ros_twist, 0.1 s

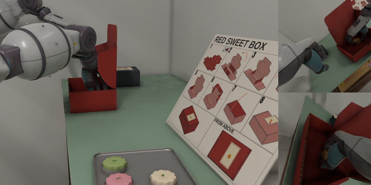R 736 141 25, 13 -8 -99, 45 89 -2, 52, tips 22 19 153, 29 89 154, 5 93 154. L 648 409 173, 16 -3 -99, -96 22 -17, 24, tips 21 -36 153, 30 -80 154, 5 -80 154. Base. Camera 616 -917 318, 25 94 -25, 97 -25 0

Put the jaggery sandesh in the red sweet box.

right_twist: {linear: {x: -0.010, y: -0.001, z: 0.078}, angular: {x: 0.00, y: 0.00, z: 0.00}}
right_gripper: {position: 0.054}
right_thumb: {thumb_x: 0.000, thumb_y: 0.000, thumb_z: 0.000}
right_index: {index_x: 0.005, index_y: 0.010, index_z: 0.001}
right_middle: {middle_x: 0.000, middle_y: 0.000, middle_z: 0.000}
left_twist: {linear: {x: 0.000, y: 0.000, z: 0.000}, angular: {x: 0.00, y: 0.00, z: 0.00}}
left_gripper: {position: 0.024}
left_thumb: {thumb_x: 0.000, thumb_y: 0.000, thumb_z: 0.000}
left_index: {index_x: 0.000, index_y: 0.000, index_z: 0.000}
left_middle: {middle_x: 0.000, middle_y: 0.000, middle_z: 0.000}
cmd_vel: {linear: {x: 0.000, y: 0.000}, angular: {z: 0.00}}
